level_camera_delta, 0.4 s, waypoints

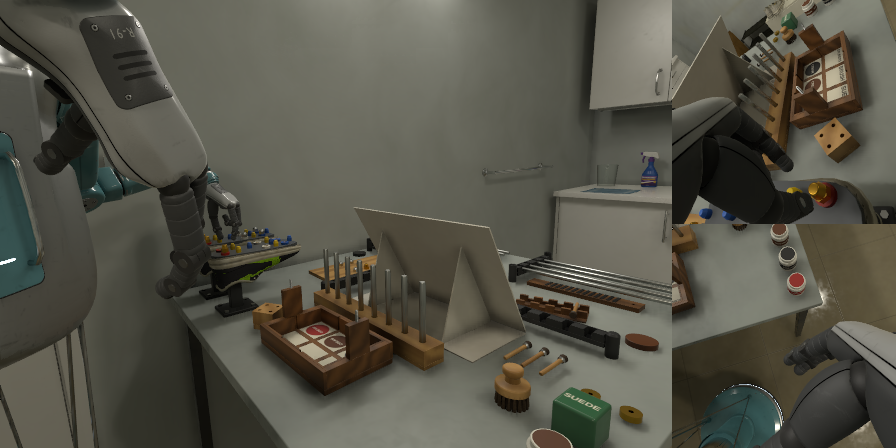R -155 37 262, -58 65 49, 71 70 -9, 96, tips 15 -12 123, 21 106 124, 4 106 125. L -295 198 976, 0 100 0, -92 0 39, 13, tips 15 -26 125, 15 -67 126, 7 -42 72. Base. Camera 416, -1 18 98, 100 4 0

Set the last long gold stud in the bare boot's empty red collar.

R500500500t500500500i500500500 L543467519499450499499t500499500i500501500m499499501 B500500500
